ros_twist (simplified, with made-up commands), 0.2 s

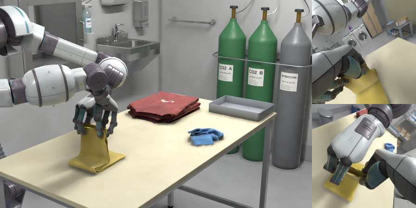R 740 95 140, 2 -21 -98, -7 97 -21, 3, tips 21 35 153, 30 57 153, 6 59 154. L 647 82 135, 1 -22 -98, -7 97 -22, 4, tips 22 -58 151, 30 -81 154, 6 -84 153. Base. Camera 1885 -1125 764, -56 77 -29, 81 59 0

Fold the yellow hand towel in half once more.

right_twist: {linear: {x: 0.010, y: -0.074, z: 0.078}, angular: {x: 0.21, y: 0.00, z: 0.00}}
right_gripper: {position: 0.000}
right_thumb: {thumb_x: 0.000, thumb_y: 0.000, thumb_z: 0.000}
right_index: {index_x: 0.000, index_y: 0.000, index_z: 0.000}
right_middle: {middle_x: 0.000, middle_y: 0.000, middle_z: 0.000}
left_twist: {linear: {x: 0.005, y: -0.071, z: 0.075}, angular: {x: 0.23, y: 0.02, z: 0.00}}
left_gripper: {position: 0.000}
left_thumb: {thumb_x: 0.000, thumb_y: 0.000, thumb_z: 0.000}
left_index: {index_x: 0.000, index_y: 0.000, index_z: 0.000}
left_middle: {middle_x: 0.000, middle_y: 0.000, middle_z: 0.000}
cmd_vel: {linear: {x: 0.000, y: 0.000}, angular: {z: 0.00}}
